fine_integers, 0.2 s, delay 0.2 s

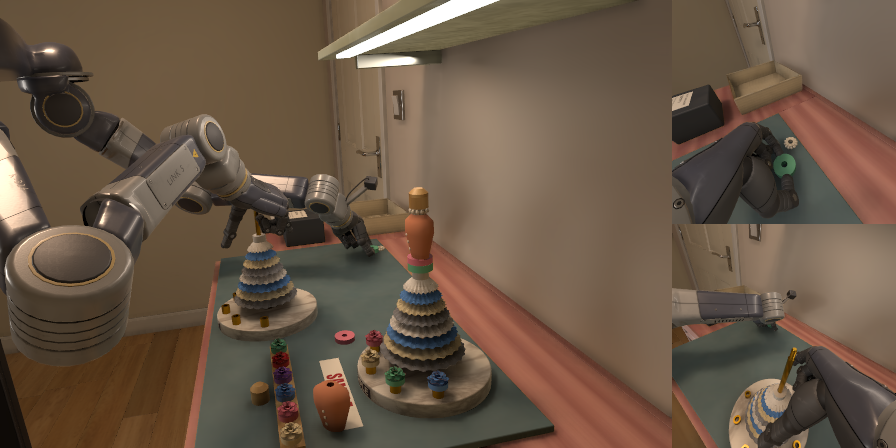R 423 9 1011, -14 40 -90, 94 34 1, 72, tips 16 -12 123, 15 106 124, 6 44 74, -10 40 67, -21 40 59. L 690 258 860, 45 -8 -89, -17 -98 0, 16, tips 17 -25 107, 17 -66 108, 6 -45 63, -10 -43 56, -22 -42 51. Base. Camera 422 -805 1245, 16 95 -27, 98 -19 -7
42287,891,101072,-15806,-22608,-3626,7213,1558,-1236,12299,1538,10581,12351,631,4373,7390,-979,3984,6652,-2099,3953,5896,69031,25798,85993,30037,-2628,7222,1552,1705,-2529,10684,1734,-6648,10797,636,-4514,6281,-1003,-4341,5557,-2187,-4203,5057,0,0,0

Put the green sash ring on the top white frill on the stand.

42813,-443,103571,-16008,-22478,-3662,5493,1462,-40,12498,1438,8782,12251,629,4375,7402,-985,3976,6653,-2072,3956,5900,68441,25270,88824,29851,-3396,7157,0,1691,-2832,10519,1835,-6066,10558,638,-4438,6246,-1016,-4366,5543,-2126,-4160,5087,-1,-3,0
